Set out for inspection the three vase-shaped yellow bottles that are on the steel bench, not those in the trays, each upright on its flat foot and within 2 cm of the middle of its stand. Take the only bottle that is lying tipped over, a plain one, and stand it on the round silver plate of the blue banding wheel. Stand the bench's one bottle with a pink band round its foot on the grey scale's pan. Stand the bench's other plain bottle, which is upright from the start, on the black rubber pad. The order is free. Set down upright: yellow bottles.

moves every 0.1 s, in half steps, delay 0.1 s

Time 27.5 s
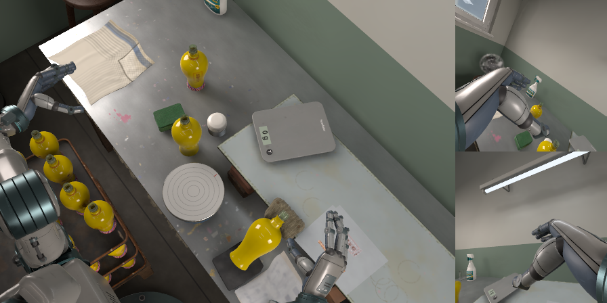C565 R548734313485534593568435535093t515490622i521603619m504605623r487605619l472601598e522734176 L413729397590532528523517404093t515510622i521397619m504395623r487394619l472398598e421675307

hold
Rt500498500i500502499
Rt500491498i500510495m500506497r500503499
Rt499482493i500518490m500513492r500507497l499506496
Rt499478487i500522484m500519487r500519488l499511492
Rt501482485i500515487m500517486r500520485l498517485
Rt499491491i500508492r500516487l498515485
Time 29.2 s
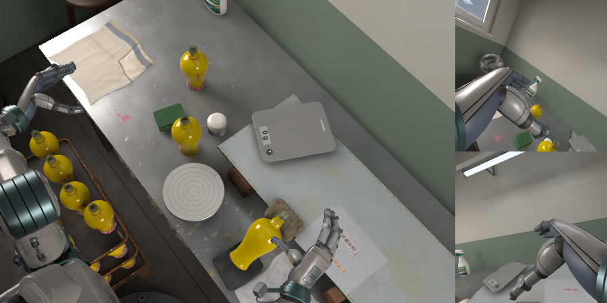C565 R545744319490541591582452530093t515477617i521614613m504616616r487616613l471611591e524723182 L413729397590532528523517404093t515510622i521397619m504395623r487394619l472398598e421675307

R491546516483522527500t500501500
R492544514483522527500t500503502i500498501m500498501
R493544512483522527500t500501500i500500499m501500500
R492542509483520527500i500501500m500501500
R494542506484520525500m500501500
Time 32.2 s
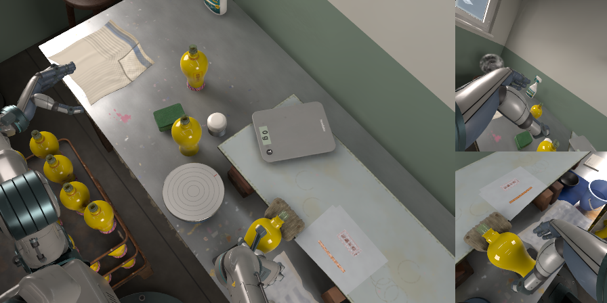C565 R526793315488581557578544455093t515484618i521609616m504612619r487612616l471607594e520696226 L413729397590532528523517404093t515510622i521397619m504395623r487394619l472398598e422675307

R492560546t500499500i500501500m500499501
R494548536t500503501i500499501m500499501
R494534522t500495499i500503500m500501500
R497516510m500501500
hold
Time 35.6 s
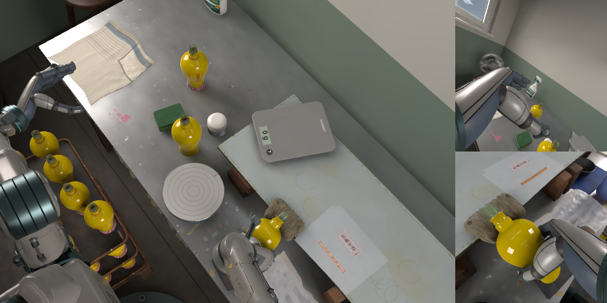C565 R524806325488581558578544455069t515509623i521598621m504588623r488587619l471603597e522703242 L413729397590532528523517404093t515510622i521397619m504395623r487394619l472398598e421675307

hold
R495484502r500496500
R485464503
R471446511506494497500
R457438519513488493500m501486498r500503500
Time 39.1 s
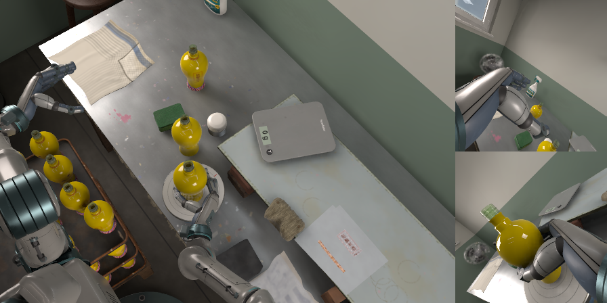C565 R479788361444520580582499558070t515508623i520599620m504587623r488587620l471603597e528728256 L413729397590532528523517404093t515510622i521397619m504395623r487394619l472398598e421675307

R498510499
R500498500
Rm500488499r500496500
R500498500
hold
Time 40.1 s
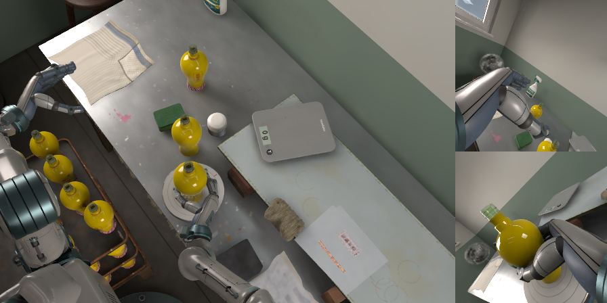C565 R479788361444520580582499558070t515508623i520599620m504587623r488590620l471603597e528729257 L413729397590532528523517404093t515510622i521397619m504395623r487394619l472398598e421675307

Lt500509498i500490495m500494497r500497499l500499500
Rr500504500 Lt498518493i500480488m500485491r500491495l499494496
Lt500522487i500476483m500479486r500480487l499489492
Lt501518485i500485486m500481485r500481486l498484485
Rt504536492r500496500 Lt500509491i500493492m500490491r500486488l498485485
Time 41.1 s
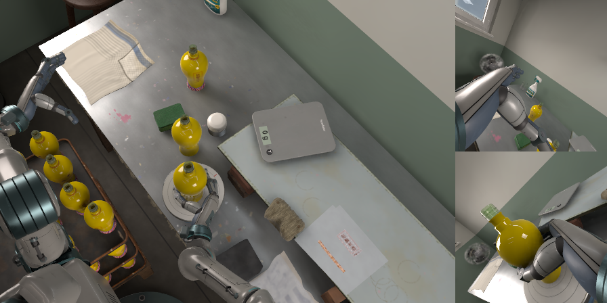C565 R479788361444520580582499558070t515508623i521599620m504587623r488588620l471603597e528729257 L413729397590532528523517404093t515537605i521371601m504370604r487370602l469378580e421675307

Rt501498500i500502499m500502500r500501500l500503498 L523526545496502507500t500489508i500507505m500505504r500506505l501504505e553522569
R503500499t501497500i500504499m500504500r500503500l500505497 L533536564495502509500t500497503i500503502m500503502r500503502l501504504e573542594
R504500497t502486500i500510495m500515500r500513500l500510493 L539544577493502508500t500497502m500502501l501504504e571552593
Rt502476495i500520488m500520497r500523495l497516484 L543548582492502509500t500497502i500503502e552548575
R506498490t503475492i500518487m500520493r500522493l497514486 L544550580493502512500t500502499i500501501e529540558
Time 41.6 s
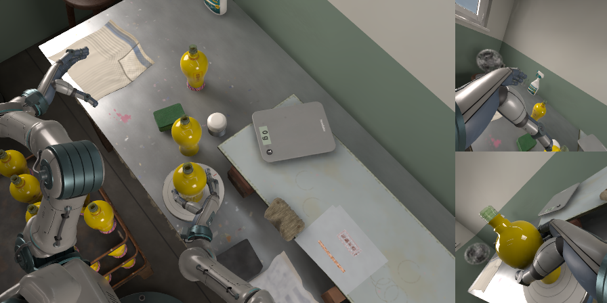C565 R480788360444520580582499558092t515496623i521608617m503598623r487598620l471611591e528729256 L420738412589540524520514403093t515525615i521382610m504380614r487380610l471385588e435683325

R512494479t502485493i501509493m501513494l499507492 L543550579492502514500t500500499e519534548
R529488461t498495496i501499500m501509495r500508496l500501499 L544550577492502514500t500497502i500502501m500502501e520536546
R543482439t498499499i500495504l501497504 L548552578492502514500t500500501i500500499m500501500
R554466436t499500500l502495506 L551552577491502516500t500501499i500499499
R557444447498500499500l502494507 L550552574491502516500t500502498m500499500
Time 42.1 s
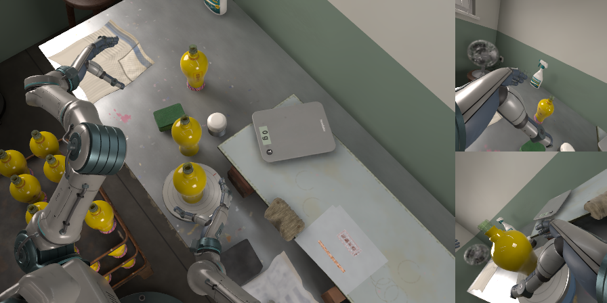C565 R487785350444520580582499558093t514477616i521618610m504617615r487618612l469619583e532726247 L432753433583552518515509402093t515524616i521384611m504382614r487380611l471386588e442693340

R559426460497500498500l502495505 L548556573492502514500t500500499
R557416472497498498500l501497503 L549558571492500514500
R559416476495498497500 L553558569492500514500
R563418474495498497500 L555558565493500512500
R566422468495498497500 L556556564494502510500
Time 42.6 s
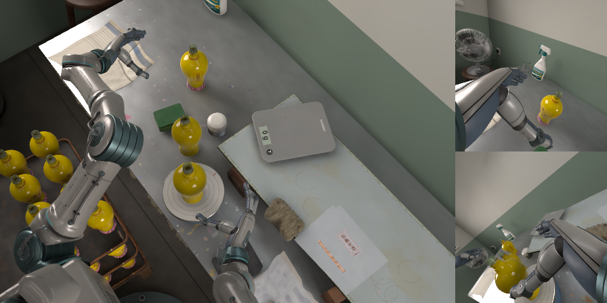C565 R503765341444524579582499558093t515477616i521617611m504618615r487618612l472613589e531712221 L446769452576564511511503401093t514524615i521382610m504381614r487380611l471386588e446707351

R568424465496500495500 L558554560494502510500
R567428462496500495500 L550546546497500510500e510552519
R569430459495498497500 L540536527
R571434455495498497500 L526520510501498503500
R570436452496498495500
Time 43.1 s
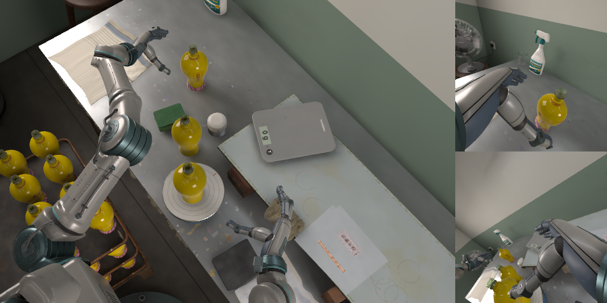C565 R522745330444529578581500558093t515477616i521617611m504618615r487618612l472613589e525710197 L459782464572569507510500400093t514524615i521382610m504381614r487380611l471386588e448721358

R570438450496498495500
R570442450495500497500
R571444451495500497500 L499500502
R571444451
R561454456497498498500
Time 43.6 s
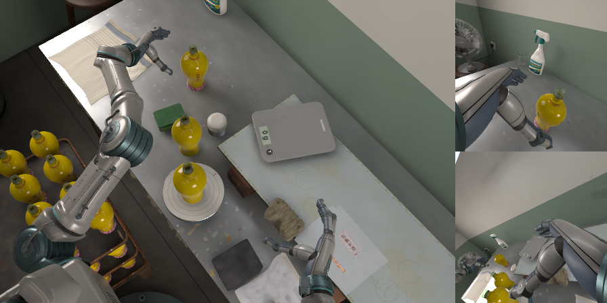C565 R539730317445533576581500559093t515477616i521617611m504618615r487618612l472613589e521716183 L459782464571570507510500401093t514524615i521382610m504381614r487380611l471386588e449722358

R545468466
R524482482
hold
hold
hold
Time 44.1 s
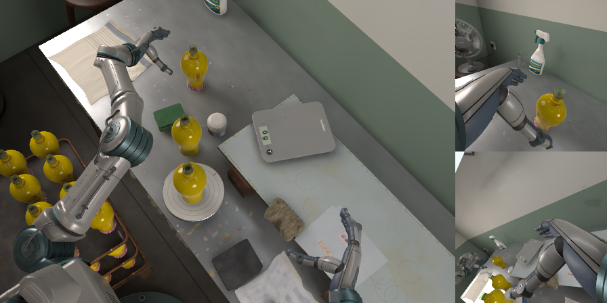C565 R549722309444535575580500559093t515477616i521617611m504618615r487618612l472613589e520719180 L459782464571570508510500401093t514524615i521382610m504381614r487380611l471386588e448722358

L503502499t501499500i500501501m500502501r500502501l500499499
R501500498 L511510501t501495502i500505504m500506504r500506504l501503503
L523522504t501495502l501503503
L542538507i500502500m500501500l500504504
L554550510t500487504i500506502m500503500
L561554509t500499500i500502501m500501500
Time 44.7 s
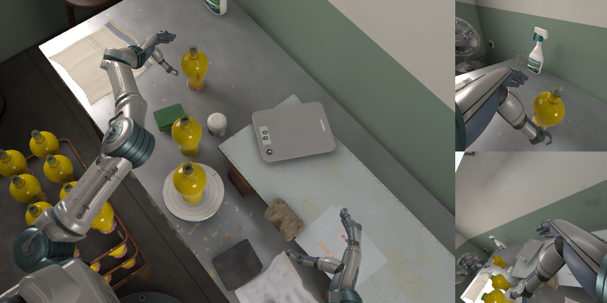C565 R549722309444535575580500559093t515477616i521617611m504618615r487618612l472613589e520719180 L464787464571570507510500401093t515519617i521387613m504386617r487386614l472389591e450725358

L558552507t500495502i500505503m500503502
L545542505t501488503i500508503m500505502
L529530505t500504498i500498499m500499500
L515516502t500508497i500495498
hold
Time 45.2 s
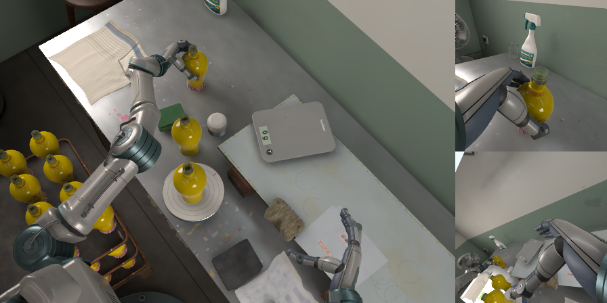C565 R549722309444535575580500559093t515477616i521617611m504618615r487618612l472613589e520719180 L477799466571570507510500401093t515508620i521394616m504390619r487386615l471390593e451734360

R500500500
hold
Lt500498502i500504503m500504503r500505503l500504503
Lt500496503
Li500506503m500505503r500505503l500504503
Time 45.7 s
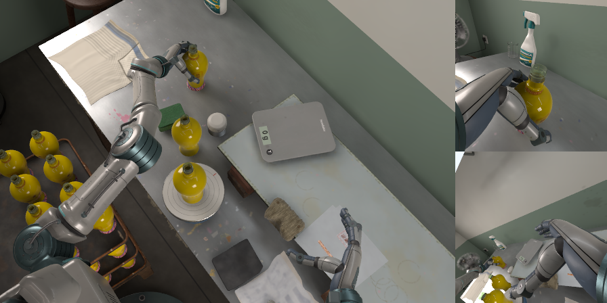C565 R549722309444535575580500559093t515477616i521617611m504618615r487618612l472613589e520719180 L478799466571570508510500401093t515517618i521390616m504389619r487389616l471392594e452734359

Lt500497502i500507503m500505503r500505503l500505503
Lt500498501m500505502r500505502l500506504
Lt500498501m500505501r500506501
L500500500498500499500t500495501i500502501m500505500r500505500
Lt500495501m500506500r500504500l500502501
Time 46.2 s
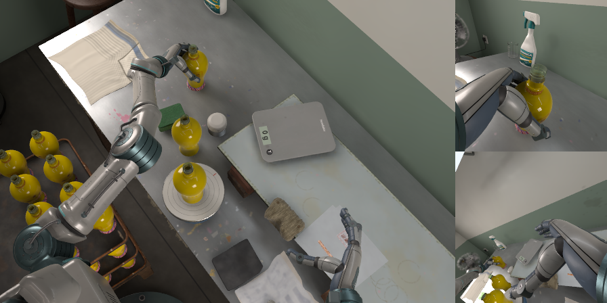C565 R549722309444535575580500559093t515477616i521617611m504618615r487618612l472613589e520719180 L478799466571570507510500401093t515512621i521398619m504396623r488398620l471400599e452734359

Lt500496500m500506500r500504500l501503502
Lt500497500i500502500m500506500r500504500
Lt500494500i500504501m500506500r500504500l501500500
Lt500494500i500501500m500506500r500504500l500503501
Lt500494500i500499500m500506500r500504500l500503502
Lt500500501m500500501r500504500l499502501
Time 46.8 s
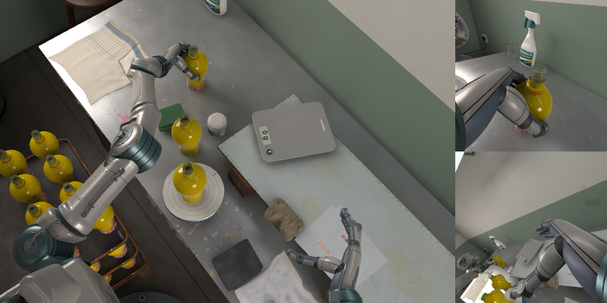C565 R549722309444535575580500559093t515477616i521617611m504618615r487618612l472613589e520719180 L478799466572569507510499401085t515504622i521401620m504406623r488405620l472403601e451734360

Lr500504500l499496498
Li500501500r500504500l500503501
Lt500501499i500504501m500499499r500504500
Lt500502499i500501500r500499500l500502501
L500500500i500499500l500497499
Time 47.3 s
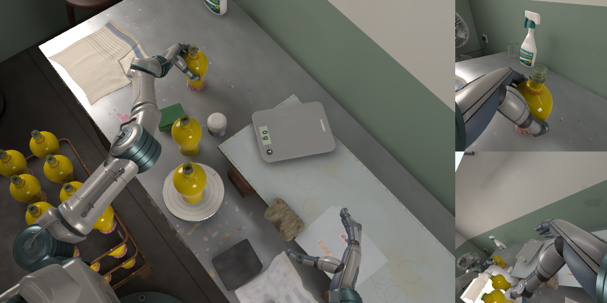C565 R549722309444535575580500559093t515477616i521617611m504618615r487618612l472613589e520719180 L478799466572569507510499401087t515505622i521401620m504405623r488409620l472407602e451734360

Lm500499500l500497499
Ll500503501
Li500503501
Li500504501l500502501
Li500504501
Lt500484501i500506501m500505500r500501500
Lt501469500i500512502m500509500r500503500
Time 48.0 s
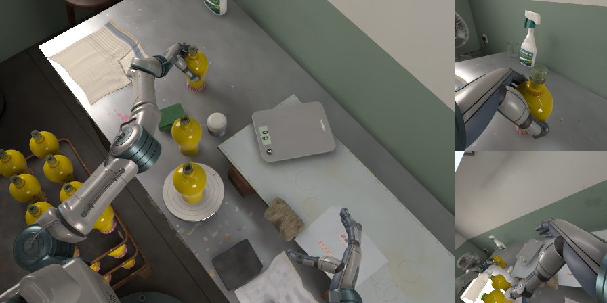C565 R549722309444535575580500559093t515477616i521617611m504618615r487618612l472613589e520719180 L478799466572569507510499401088t515506622i521403621m504403623r488408620l472407603e451734360

Lt502458496i499519502m500512500r500505500
Lt502461496i499521502m500511500r500504500
Lm500512500l500501500
Lt501462496r500502500
hold
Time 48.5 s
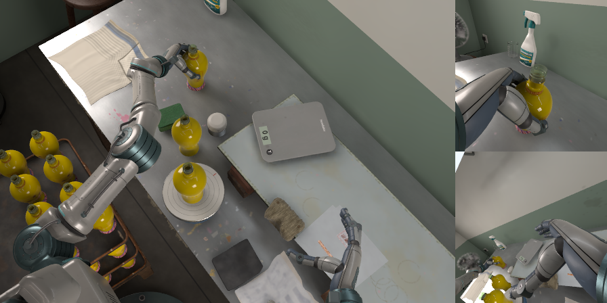C565 R549722309444535575580500559093t515477616i521617611m504618615r487618612l472613589e520719180 L478799466572569507510499401081t516501622i521404621m504407623r487409619l472408603e451734360

L503498499
L506484497
L517466491
L535442478503504499500
L553426468503510499500e525462464
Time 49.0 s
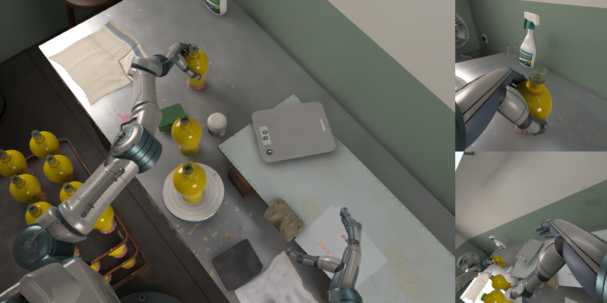C565 R549722310444535575580500559093t515477616i521617611m504618615r487618612l472613589e520719180 L479797466572570507510499401080t514501623i521404621m503407623r487409619l472408603e452732358

L563426462500516500500e524470465
L568430460500520500500e516470472
L571432460500524500500
L571434455500526500500
L569436454500526500500
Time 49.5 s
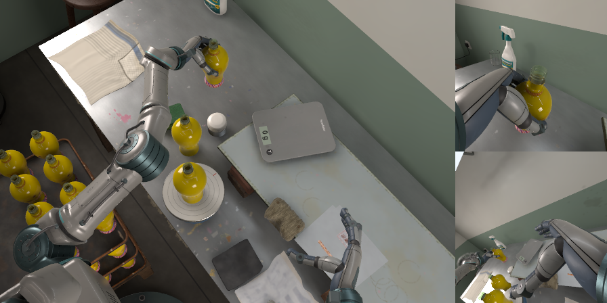C565 R549722310444535575580500559093t515477616i521617611m504618615r487618612l472613589e520719180 L496778456572569497495500400081t514501623i521404621m503407623r487409619l472408603e457723350

L570436452500526500500
L573436452500528500500
L571444451500528500500
L572448449500528500500
L575452444500528500500
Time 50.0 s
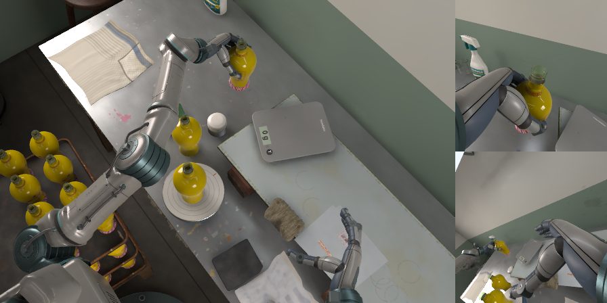C565 R549722310444535575580500559093t515477616i521617611m504618615r487618612l472613589e520719180 L515763442569569479471500404080t514501623i521404621m503407623r487409619l472408603e459718345

L578460439500528500500
L578470436500528500500t504462496r501503501
L578484436500526500500
L578494436500526500500r501505500
L579506434500524500500
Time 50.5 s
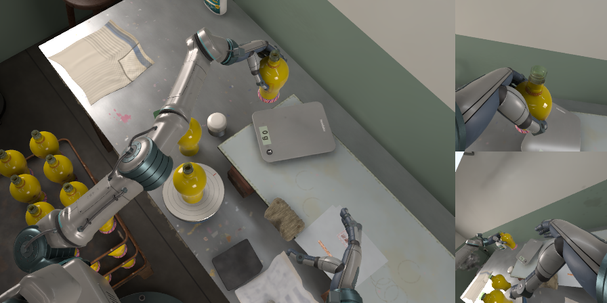C565 R549722310444535575580500559093t515477616i521617611m504618615r487618612l472613589e520719180 L536754425561570462447500415080t514501623i521404621m503407623r487409620l472408603e461719343

L576518435500522500500
L571530439499520497500r501502500
L559538448499516497500
L538540466500508500500
L519532483
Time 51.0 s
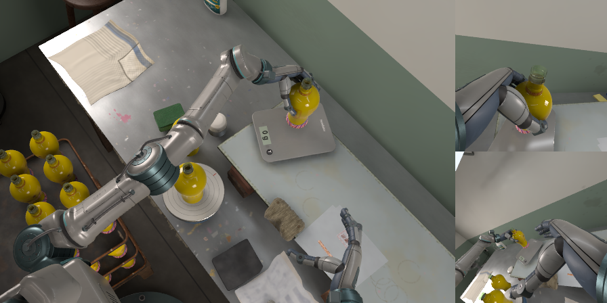C565 R549722310444535575580500559093t515477616i521617611m504618615r487618612l472613589e520719180 L556760408552569451431500427080t515501623i521404621m503407623r487409619l472408603e463727344

L506516494
hold
hold
hold
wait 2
L498496499
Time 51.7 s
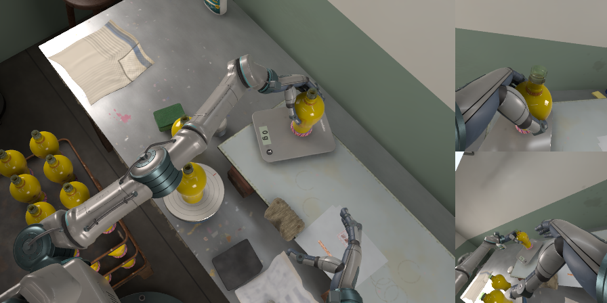C565 R549722310444535575580500559093t515477616i521617611m504618615r487618612l472613589e520719180 L558765406552569450431500428080t515501623i521404621m503407623r487409619l472408603e464729343

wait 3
L498500499
L499504497
L499506497501500503500
L501508498
L500508500
